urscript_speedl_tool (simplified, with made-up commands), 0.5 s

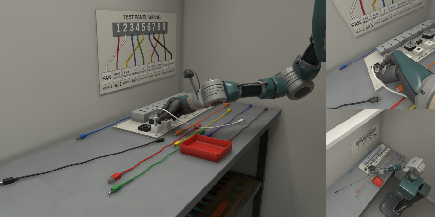R -14 341 1049, -77 62 -18, -22 1 98, 1, tips 16 35 124, 16 57 125, 6 45 63, -10 42 56, -22 42 51. Base. Camera 399, 0 28 96, 100 -1 0

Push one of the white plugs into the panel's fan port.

speedl(in_tool([-0.010, 0.001, 0.005, 0.00, 0.00, 0.00]), a=5)
rq_move(255)
set_thumb([0.000, 0.000, 0.000])
set_index([0.000, 0.000, 0.000])
set_middle([0.000, 0.000, 0.000])
set_ring([0.000, 0.000, 0.000])
set_little([0.000, 0.000, 0.000])
set_base([0.000, 0.000, 0.000])
